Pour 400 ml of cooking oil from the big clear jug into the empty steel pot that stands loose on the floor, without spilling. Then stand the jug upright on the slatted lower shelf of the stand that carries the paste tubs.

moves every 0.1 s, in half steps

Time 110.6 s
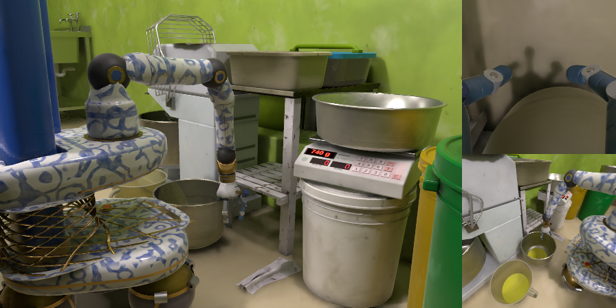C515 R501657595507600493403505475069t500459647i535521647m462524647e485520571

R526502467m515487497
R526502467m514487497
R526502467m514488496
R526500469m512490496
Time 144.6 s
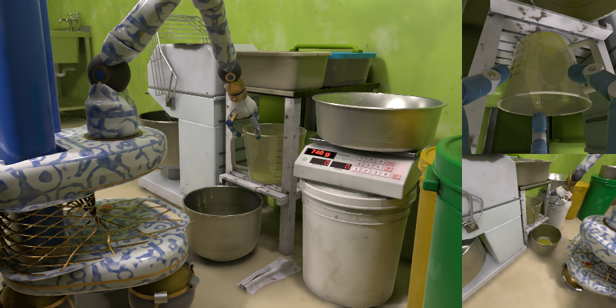C515 R516569584529584545449474582070t500457647i537521647m463522647e470451517

R463484449487500507500
R473488464490500507500
R485494481
R496498493497500503500
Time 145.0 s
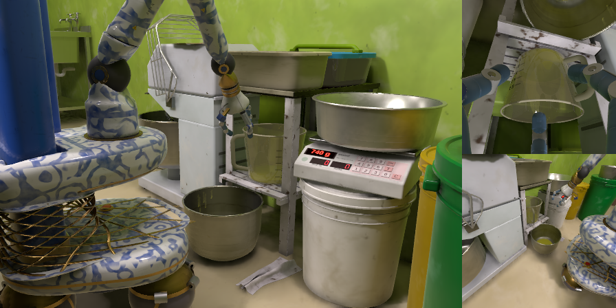C515 R510567576526588540450477583070t500457647i537521647m463522647e462445517

hold
R500500500
hold
hold
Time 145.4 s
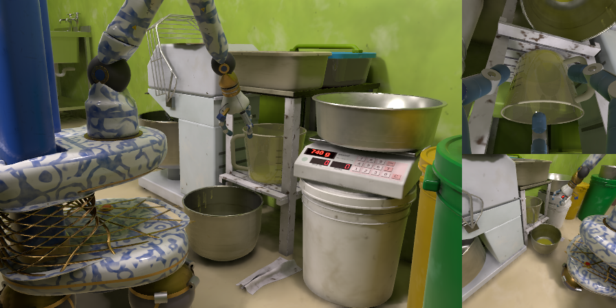C515 R510567576525588539450477583070t500457647i537521647m463522647e462445517

hold
hold
hold
hold
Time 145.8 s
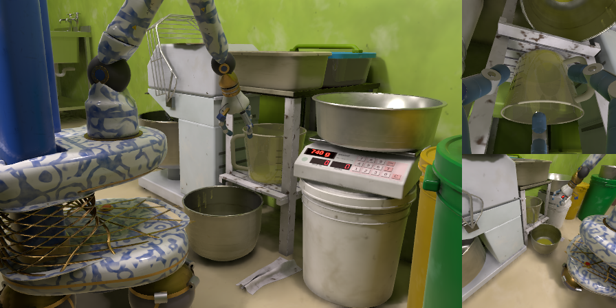C515 R510567576525588539450477583070t500457647i537521647m463522647e462445517

hold
hold
hold
hold
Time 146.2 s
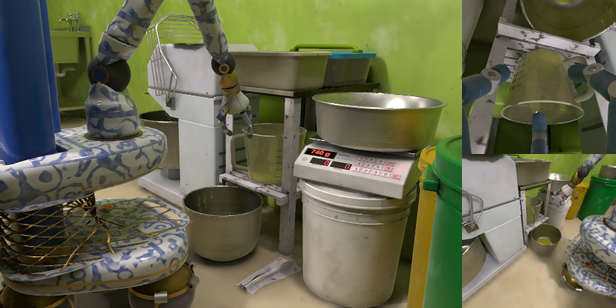C515 R510567576525588539450477583070t500457647i537521647m463522647e462445517

hold
hold
hold
hold
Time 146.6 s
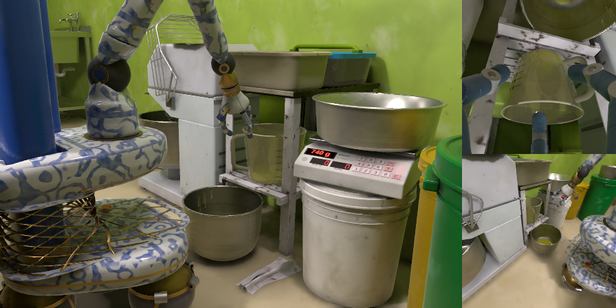C515 R510567576525588539450477583070t500457647i537521647m463522647e462445517

done
